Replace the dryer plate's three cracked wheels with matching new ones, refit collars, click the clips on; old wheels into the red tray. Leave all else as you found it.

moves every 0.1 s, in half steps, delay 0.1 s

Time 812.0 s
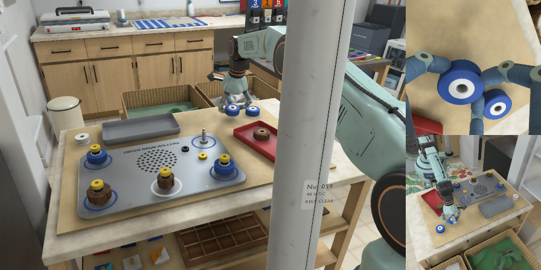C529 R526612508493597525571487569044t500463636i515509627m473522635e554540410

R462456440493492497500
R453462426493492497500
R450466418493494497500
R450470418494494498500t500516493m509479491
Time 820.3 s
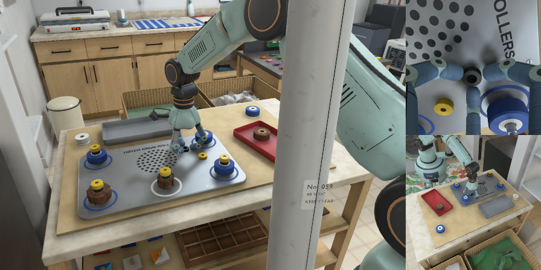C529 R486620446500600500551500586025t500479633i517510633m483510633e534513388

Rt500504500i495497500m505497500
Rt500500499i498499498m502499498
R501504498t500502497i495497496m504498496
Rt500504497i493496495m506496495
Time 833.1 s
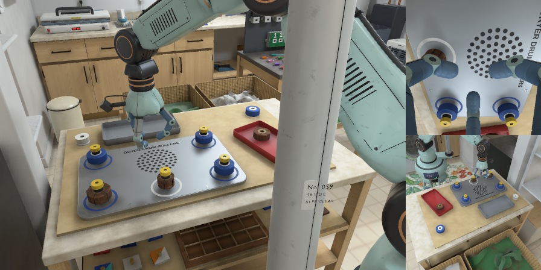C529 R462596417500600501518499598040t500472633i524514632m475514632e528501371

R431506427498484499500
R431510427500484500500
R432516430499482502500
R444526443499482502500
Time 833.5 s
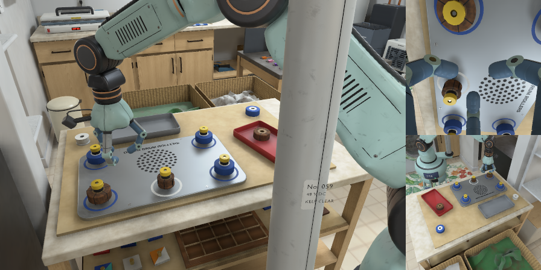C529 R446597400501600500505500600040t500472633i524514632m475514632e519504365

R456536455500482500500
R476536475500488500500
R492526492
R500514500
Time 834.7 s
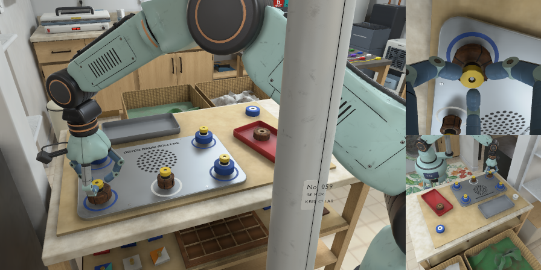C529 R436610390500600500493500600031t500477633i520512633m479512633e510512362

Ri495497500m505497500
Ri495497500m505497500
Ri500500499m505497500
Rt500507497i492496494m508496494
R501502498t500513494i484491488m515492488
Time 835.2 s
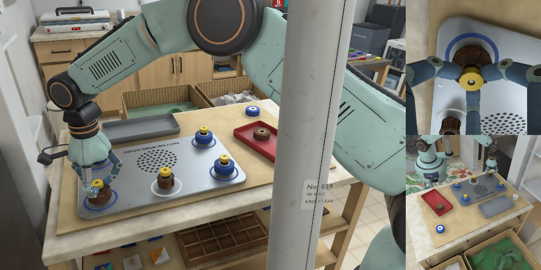C529 R436611391500600500493500600025t500475633i516509634m485509634e510512362

Rt500516491i479488483m520489482
Rt500512493i481489486m517490486
R500494500t500509495i485491489m514492489
R500490500t500511494i483490487m515491488
R498488499t500513492i481489484m517490485
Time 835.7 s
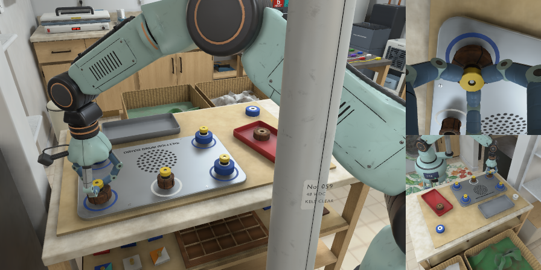C529 R436611391500600500493500600021t500479632i515509632m486508632e510512362

R498484499i480488483m518489484
R500480500
R501482498i481488485m519490485
R500486500t500510493i485490489m514493490
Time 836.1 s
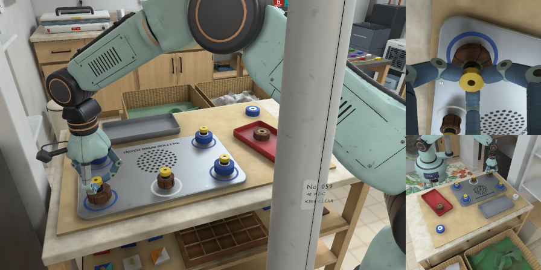C529 R436608391500600500493500600020t500479632i514509631m486507631e511511362

R500484500t500509495i487491491m513494492
R500488500
Rt500510494i486492490
hold
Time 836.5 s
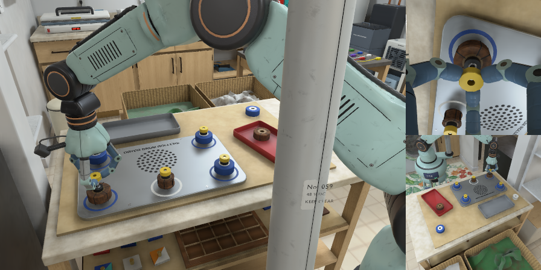C529 R436605390500600500493500600021t500478632i515509632m486507632e511510362

hold
R504492510
R511486526
R519502547
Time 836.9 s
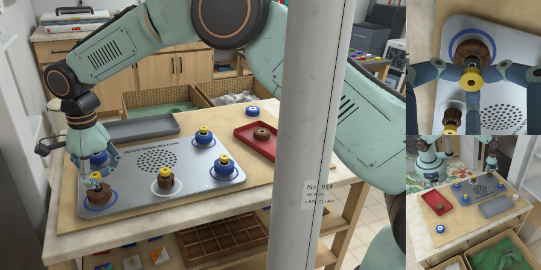C529 R437605391500600500493500600021t500478631i515509632m486508632e512510362

R526526566
R529544571
R526552566
R521552552
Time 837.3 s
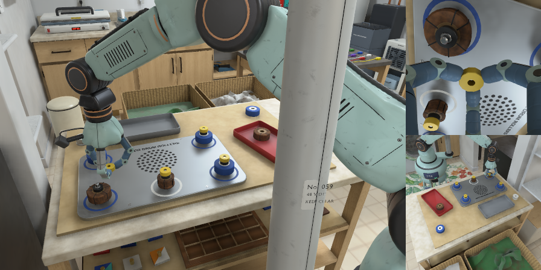C529 R442609404500600500493500600021t500478631i515509632m486508632e513513368

R514548534
R508540517
R502530505i486491490m513495492
R500516500
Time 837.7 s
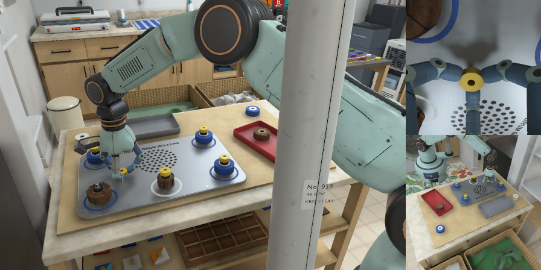C529 R445620412500600500493500600021t500478631i515509632m486508632e513519373

hold
Rt500511493i485490488m515494490
Rt500513492i483489486m517493488
Rt500510494i486491490m514494491
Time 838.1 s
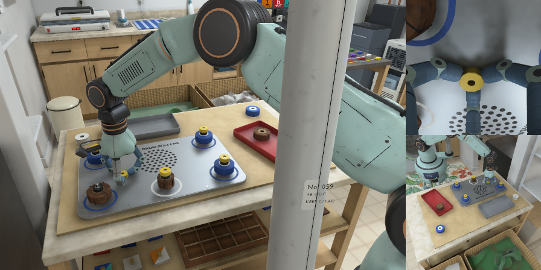C529 R445621413500600500493500600021t500478631i515509632m486508632e512520374

Rt500503498i495497497m505498497
R500500500t500499500i501500500m499500500
Rt500497500i502501500m497501500
Rt500495500i504502500m496502500
Rt500493501i508504500m491506500
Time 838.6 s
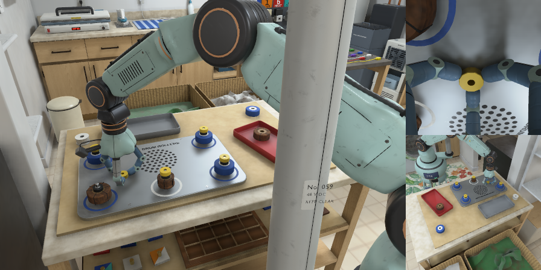C529 R445621413500600500493500600025t500476632i517510632m484509632e512519374

R500498500t500496501i509505501m491506501
R500488500t500500501i508504501
R498474495t500500501i497498498m503498498
R490456476t500506498i486492493m513492493
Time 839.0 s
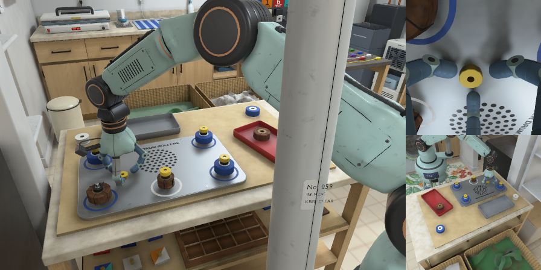C529 R445620413500600500493500600041t500471633i525514632m476514632e512519374

R482444455t500501500i499500501m500500501
R474444434
R469454424
R470474427m497502501
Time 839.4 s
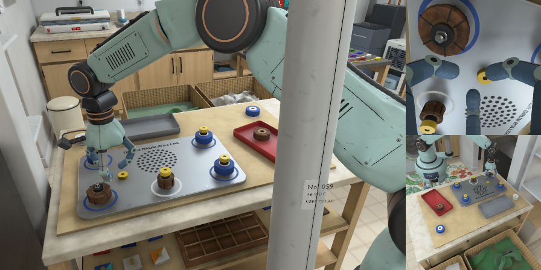C529 R441608401500600501493499600036t500473633i522513632m478512632e513513368

R475494437
R486508466
R496514490
R500510500
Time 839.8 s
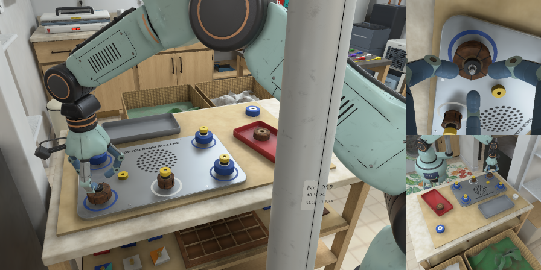C529 R436607390500600501493499600039t500473633i523514633m476514633e511510362

hold
hold
R499514502t500506500i495497500m505497500
R497526501499500502500
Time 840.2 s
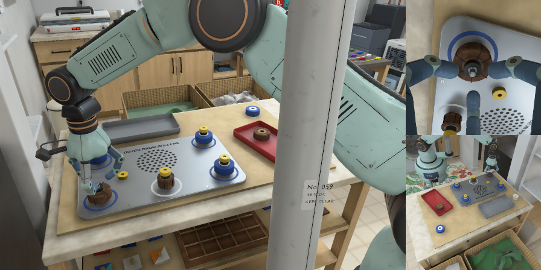C529 R436608390500600500493500600038t500473633i523514633m476514633e511511362

R498524499t500505500i495497500m505497500
R500518500t500503500i495497500m505497500
R502510501t500502500i495497500m505497500
Rt500503500i495497500m505497500
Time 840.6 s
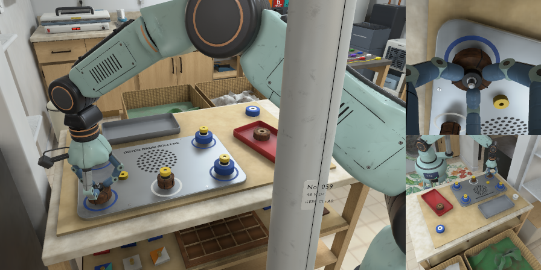C529 R436613390499600500493500600024t500479633i517510633m483510633e510513363

R500502500t500498500i495497500m505497500
Rt500500499i498499499m502499499
Rt500503498i496498497m504498497
Rt500506497i494497495m506497495
Rt500506497
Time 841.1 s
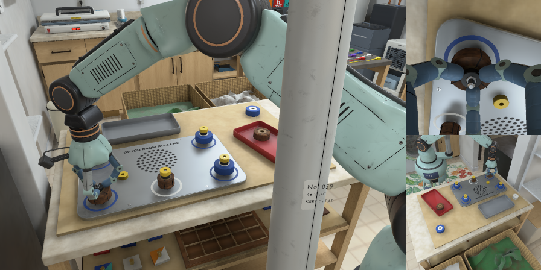C529 R436613391499600500493500600020t500479633i514508633m485508633e510513363

R500498500
R500478500i494496496
R504458502
R525464508
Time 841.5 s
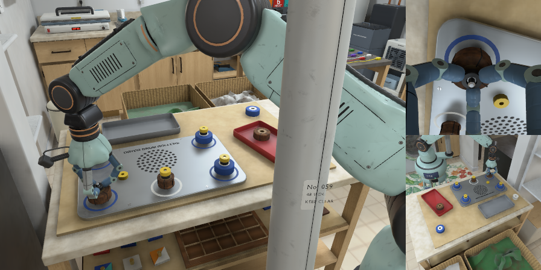C529 R436611391500600500493500600019t500480632i514508632m486508632e510512363

R549484517
R563514525
R565542526
R549556519
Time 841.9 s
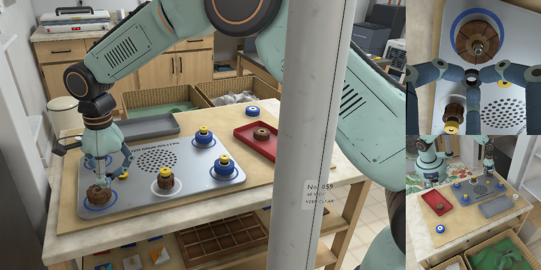C529 R445608394499600500493500600019t500480632i514508632m486508632e517505364

R527554509
R512544503
R502530501
R500516500
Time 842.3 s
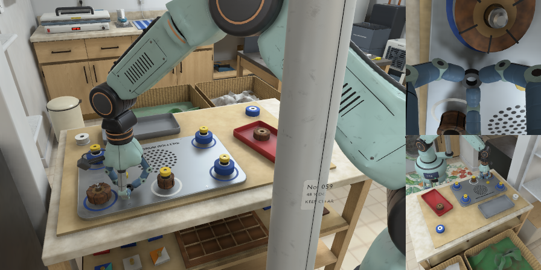C529 R453619397499600500493500600019t500480632i514508632m486508632e518507367

hold
hold
R500500500t500502499i497498498m503498498
R500498500t500499500i499500500m501500500
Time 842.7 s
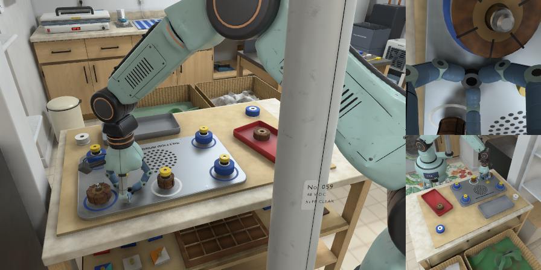C529 R453621397499600500493500600019t500480632i514508632m486508632e517508367

Rt500498500i502501500m498501500
Rt500496500i504502500m496502500
Rt500490501i511506500m490506500
R500498500t500487505i520512511m480512511
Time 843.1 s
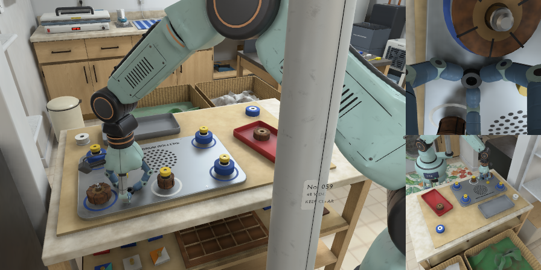C529 R453621397500600500493500600024t500477632i516509632m484509632e517508367

R500488500t500484513i519511514m482511514
R498476499t500487512i517510513m483510513
R489464495i515509508m484509508
R475450492i508505503m491505504
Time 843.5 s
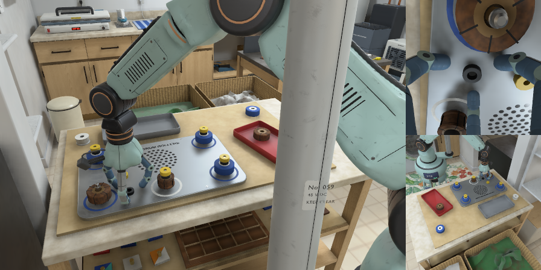C529 R452618396499600500493500600064t500459644i534520645m466520645e518506367

R454448485i500501500m499500500
R440460479i497498499m503498499
R438484478t500499500i497498499m504498499
R448502480
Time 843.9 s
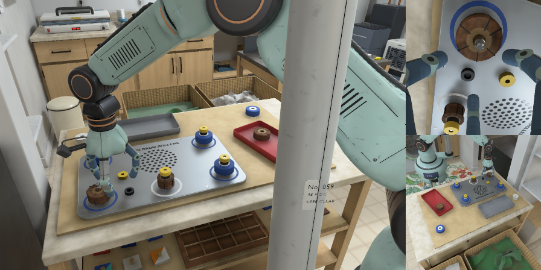C529 R443608393500600500493500600075t500457646i540523647m460523647e515506363

R470512489
R491516496
R500512500
hold
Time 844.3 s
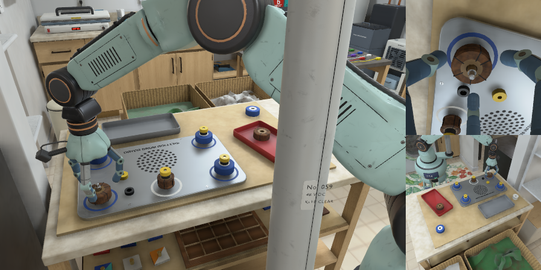C529 R436609390500600500493500600073t500456646i539522647m462522647e510511362

hold
hold
R500514500t500505494i496497495m505497494
R500526500
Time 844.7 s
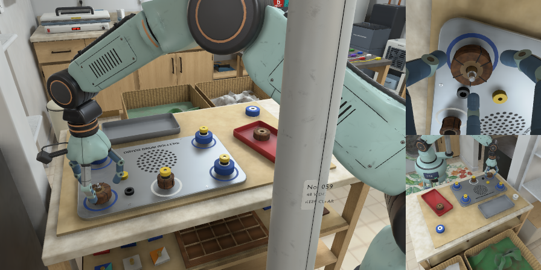C529 R436610390499600500493500600072t500456646i538522646m462522647e510511362

R500528500t500505494i496498494m504498494
R500520500t500505494i496498494m503498494
R502512501i496498494m503498494
Ri496498494m504498494
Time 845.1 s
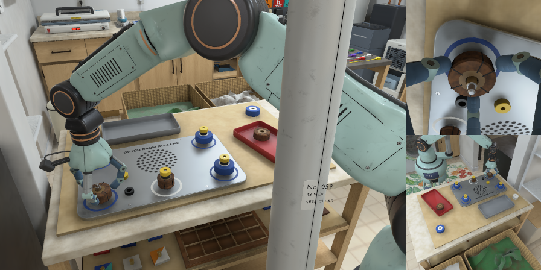C529 R436615390500600500493500600056t500464637i532518638m469518638e509514363

Rt500499503i496498495m504498496
Rt500497504i500500501m504498497
Rt500502501i498499500m502499500
Rt500507498i492496498m507496498
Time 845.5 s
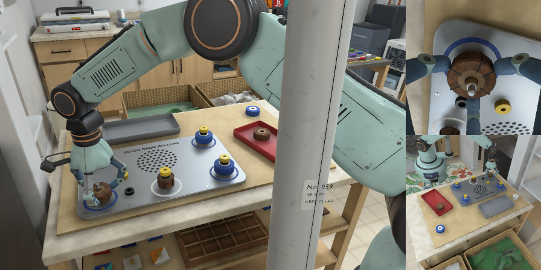C529 R436616391500600500493500600054t500462640i530517635m472516633e509514363

Rt500511496i487493494m511494496
R498496499t500510497m511493495
R498478499m511494495
R500458500
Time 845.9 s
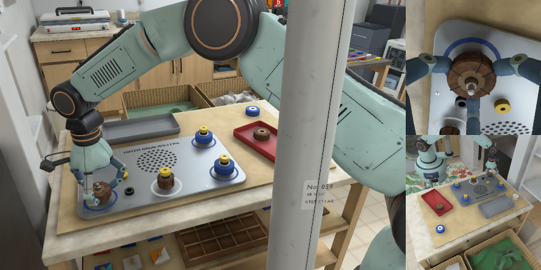C529 R436615391500600500493500600050t500464639i528516634m473515634e509514363

R500446500
R504440502
R521440511501512498500
R543442522499524497500
